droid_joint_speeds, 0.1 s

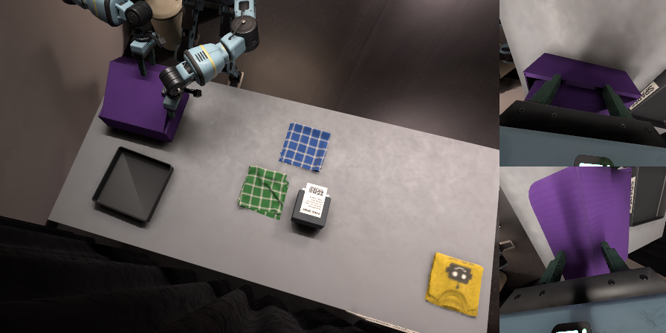R joints 144 12 -91 94 -94 89 -8, 548 7 983, 41 0 -91, 91 1 41, 67. L joints 135 24 -97 65 109 -85 -49, 642 137 907, 0 -20 -98, 100 -1 0, 79. Torso joints 303. Base. Camera 1167 643 2142, -28 -12 -95, -28 96 -4

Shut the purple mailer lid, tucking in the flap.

[0.00, 0.00, 0.00, -0.01, 0.00, 0.00, -0.01, 0.40, -0.04, -0.01, 0.00, -0.01, -0.02, 0.03, -0.01, 0.28, 0.000, 0.000, 0.000, 0.00]
